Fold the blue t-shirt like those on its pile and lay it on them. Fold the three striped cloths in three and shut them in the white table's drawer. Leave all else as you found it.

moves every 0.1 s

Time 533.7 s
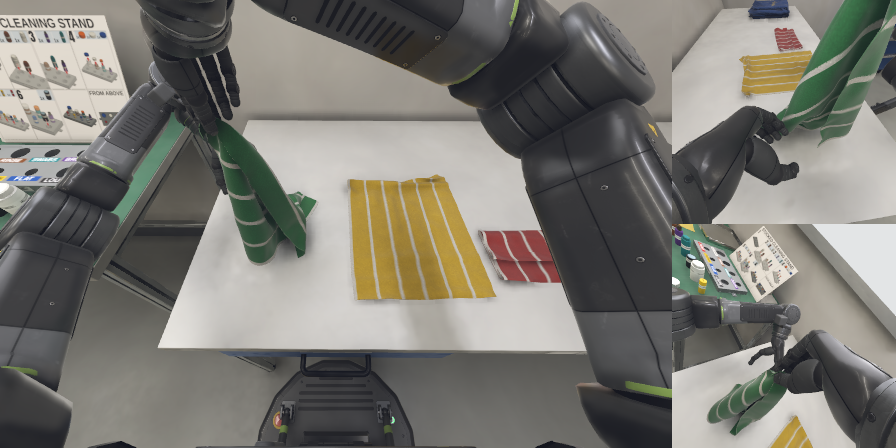C554 R458544322492599511443486581000t515538626i522551626m503551626r487547622l472549610e549527306 L448597344500583444402489484047t515484624i521422625m504422626r488422621l472420609e404570297 E500547

L508501498498503499500
hold
hold
L500499499500500500500
hold
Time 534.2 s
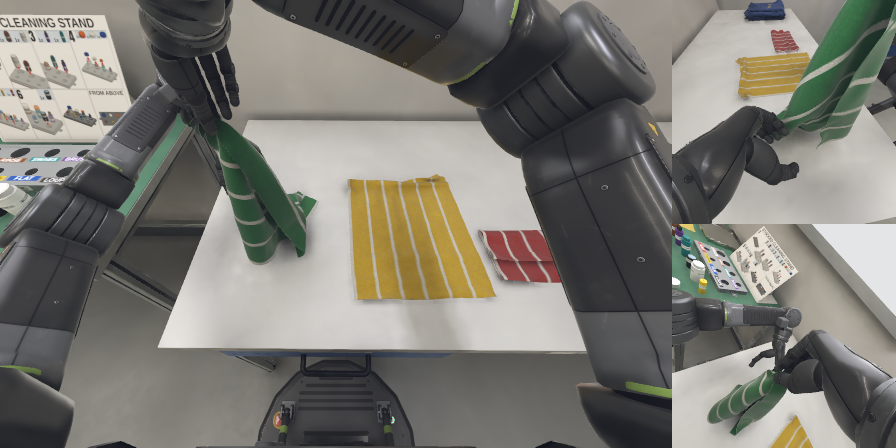C554 R458543322492599511443486581000t515538626i522551626m503551626r487547622l472549610e549527306 L449597344500582443402490485047t515484624i521422625m504422626r488422621l472420609e406570298 E500547

hold
hold
hold
L502500494
L504502489e491502494
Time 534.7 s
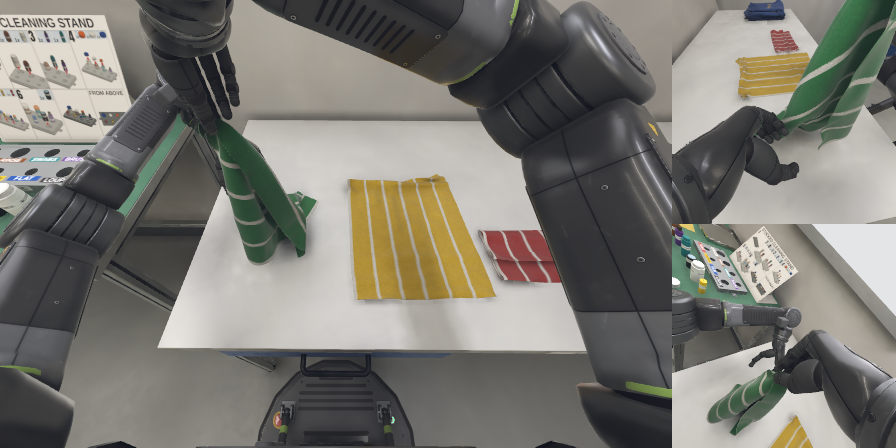C554 R458543322492599511443486581000t515538626i522551626m503551626r487547622l472549610e549527306 L449597344500582443402490486047t515484624i521422625m504422626r488422621l472420609e405570298 E500547

L505504484e486502491
L505505481e485504489
L506506479e486508488
L506506480
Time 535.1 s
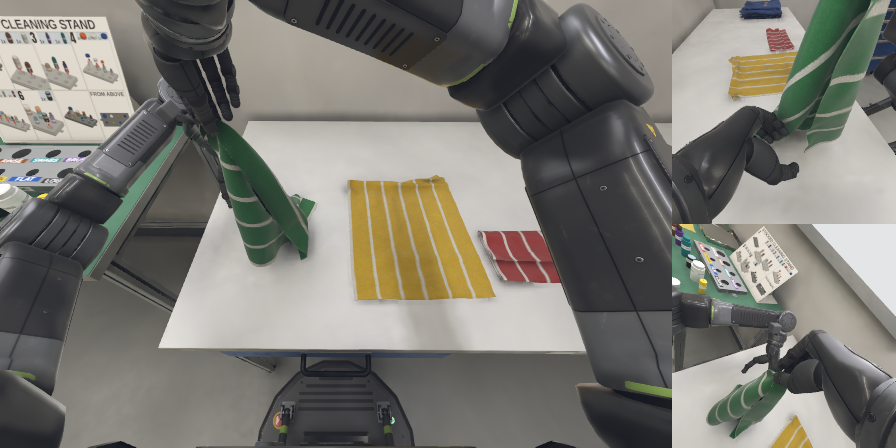C554 R458544322492599511443486581000t515538626i522551626m503551626r487547622l472549610e549527307 L451601337500582443402490486047t515484624i521422625m504422626r488422621l472420609e399573293 E500547

L504504482
L502502484
L501502485
L501502485
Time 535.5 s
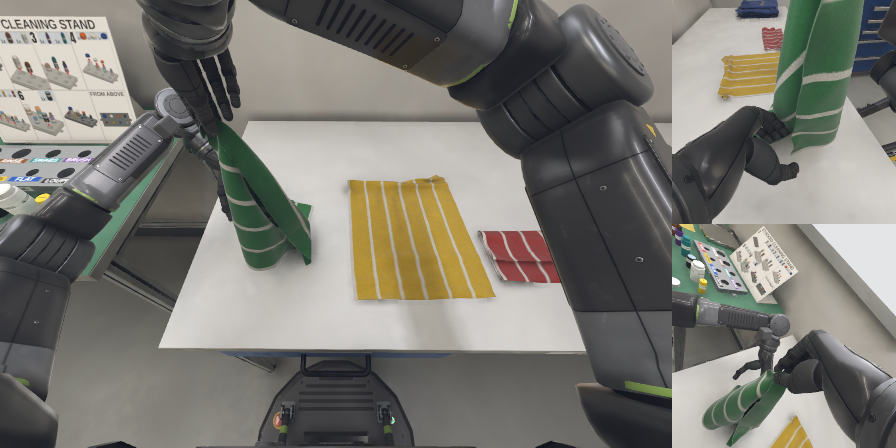C554 R458544323492599511443486581000t515538626i522551626m503551626r487547622l472549610e549528307 L452602330500582443402490486047t515484624i521422625m504422626r488422621l472420609e394575289 E500547

L501501488
L501500491
L501499495
hold
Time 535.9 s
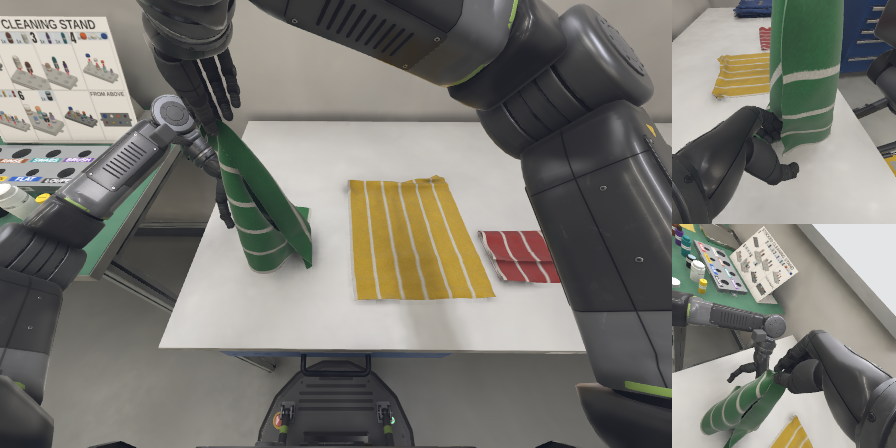C554 R458544323492599511443486581000t515538626i522551626m503551626r487547622l472549610e550528307 L452603326500582443402490486047t515484624i521422625m504422626r488422621l472420609e392576286 E500547

L501499499
hold
Lt500497500i500502500m500504500r500502500l500504500
Lt500495500i500505500m500506500r500505500l500506500
Lt500495500m500506500l500506500
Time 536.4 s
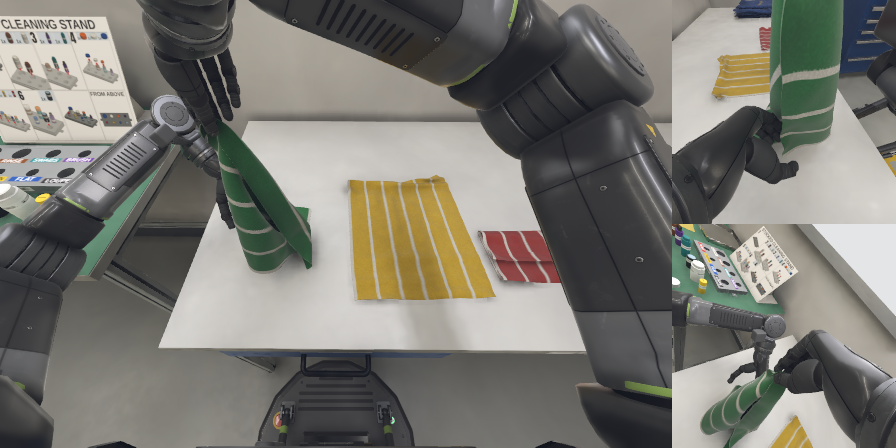C554 R458544323492599511443486581000t515538626i522551626m503551626r487547622l472549610e549528307 L452603326500582443402490485039t515481624i521426625m504427626r488425621l472425609e392576286 E500547

Lt500495500i500505500m500506500r500505500l500506500
Lt500496500i500504500m500506500r500505500l500505500
Lt500496500i500504500m500506500r500505500l500505500
Lt500496500i500504500m500506500r500505500l500505500
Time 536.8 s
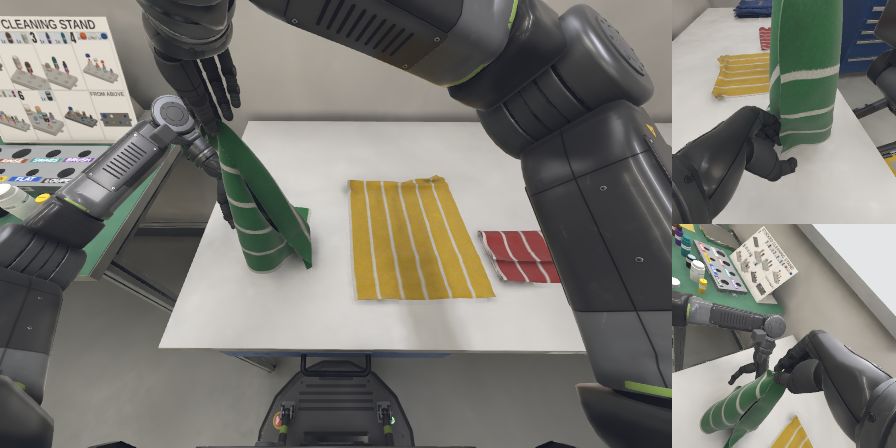C554 R458544323492599511443486581000t515538626i522551626m503551626r487547622l472549610e549527307 L452603326500582443402490486028t515476625i521431625m504434626r488431621l472431609e392576286 E500547

Lt500495500i500504500m500506500r500504500l500505500
Lt500495500i500504500m500506499r500504500l500505500
Lt500495500i500504500m500506499r500504500l500505500
Lt500495500i500504500m500506500r500504500l500505500
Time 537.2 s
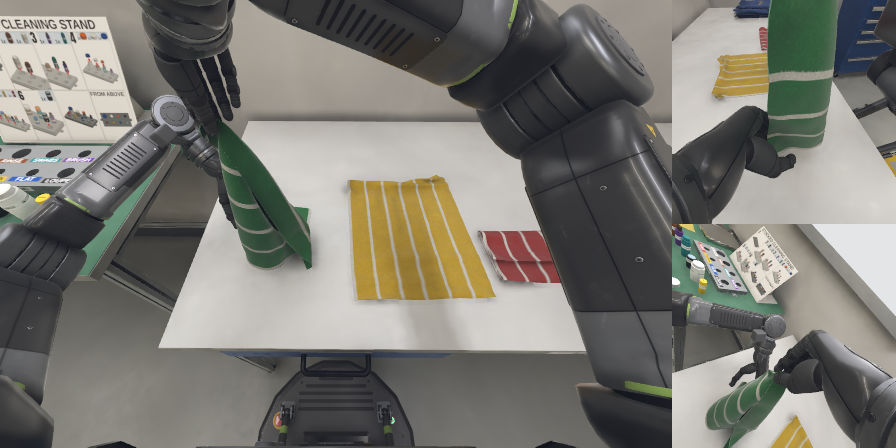C554 R458544323492599511443486581000t515538626i522551626m503551626r487547622l472549610e549527307 L452603326500582443402490486016t515470625i521436625m504442625r488436621l472438609e392576286 E500547

Lt500495500i500505500m500505500r500504500l500505500
Lt500495500i500505500m500505500r500504500l500505500
Lt500495500i500505500m500505500r500505500l501505500
Lt500495500i500505500m500505500r500505500l501505500
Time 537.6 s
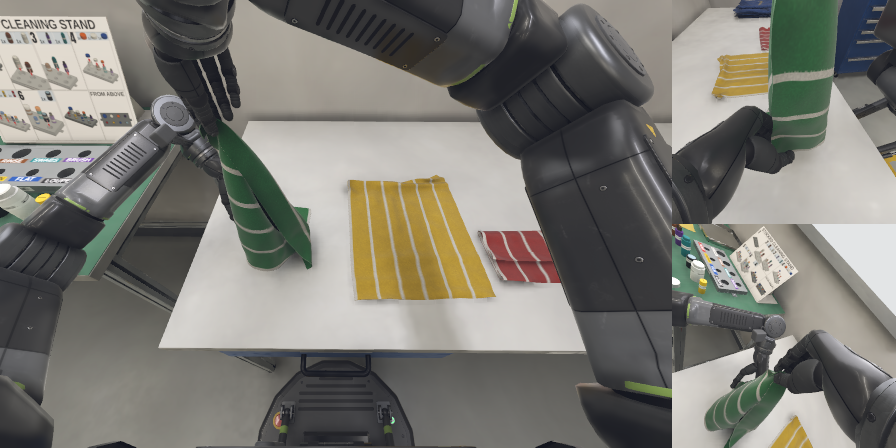C554 R458544323492599511443486581000t515538626i522551626m503551626r487547622l472549610e549527307 L452603326500582443402490486003t515463625i521442625m504448625r488442622l472444609e392576286 E500547

Lt500495500i500505500m500505500r500505500l500505500
Lt500495500i500505500m500504500r500505500l500505500
Lt500494500i500505500r500505500l500504500
Lt500493499i500506499r500505500
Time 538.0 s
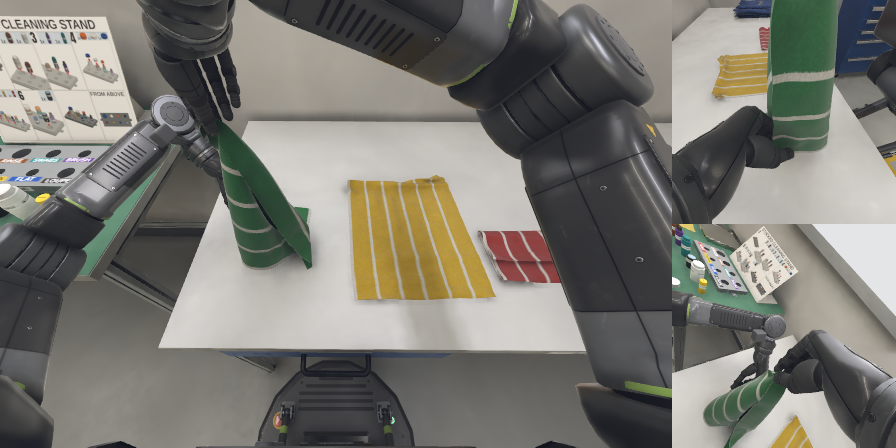C554 R458544323492599511443486581000t515538626i522551626m503551626r487547622l472549610e549527307 L452603326500582443402490486000t515461626i521446626m503451627r488448622l472450609e392576286 E500547

Lt500492499i500507498r500505500
Lt500492497i500505498m501504498r500504500
Lt500488495i499507497m501505497
Lt500485495i499510497
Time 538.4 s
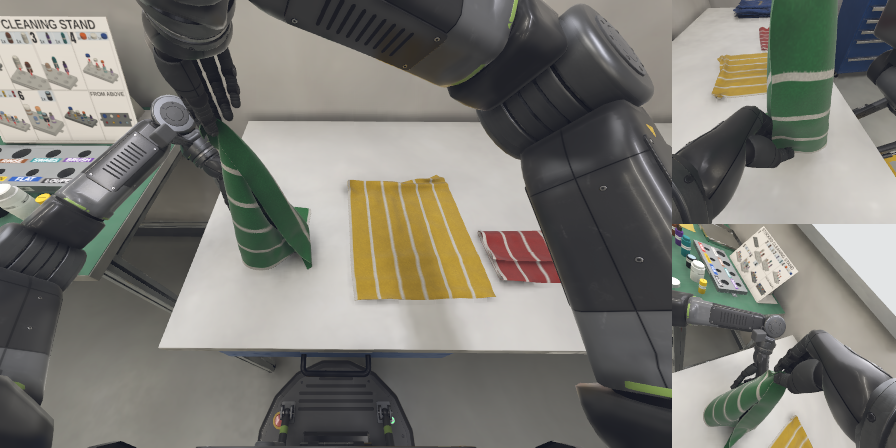C554 R458544323492599511443486581000t515538626i522551626m503551626r487547622l472549610e549527307 L452603326500582443402490486000t516461626i521447626m504452626r488453622l472451609e392576286 E500547

hold
Li499509497
hold
hold
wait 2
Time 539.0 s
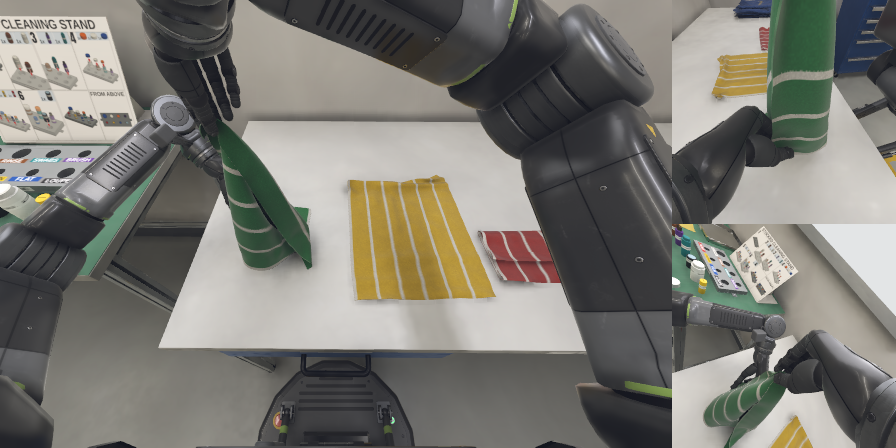C554 R458544323492599511443486581000t515538626i522551626m503551626r487547622l472549610e549527307 L452603326500582443402490486000t515460626i521448626m504452626r488453622l472451609e392576286 E500547

R508498498 L497492498502498501500
R517497497499500500500 L493483498505495502500
R527496495 L488473498508493504500
R533495494499500499500 L486467497510491505500
